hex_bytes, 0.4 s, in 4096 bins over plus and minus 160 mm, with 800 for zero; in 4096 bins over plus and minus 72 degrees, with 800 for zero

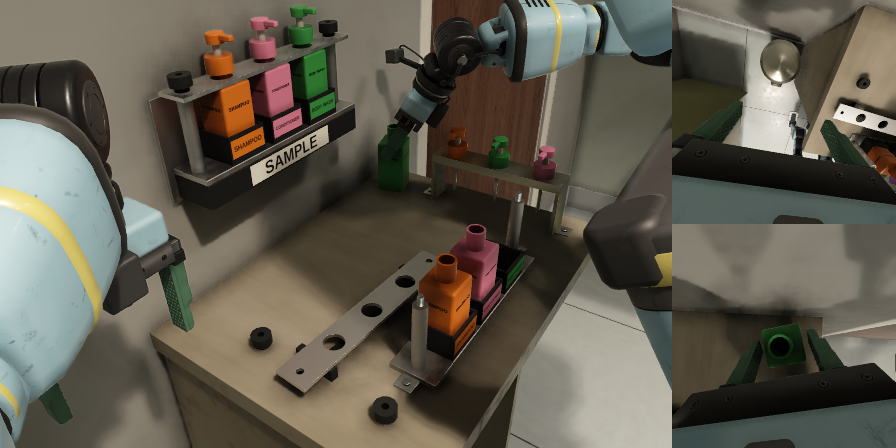R 81 425 924, -46 87 19, 38 0 93, 63. L -195 330 330, 0 100 0, 61 0 79, 110. Base. Camera 1309, -3 54 84, 100 6 0

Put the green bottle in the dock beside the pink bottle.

8027FA7FF7F48027F99B9800800800800800800000800800800
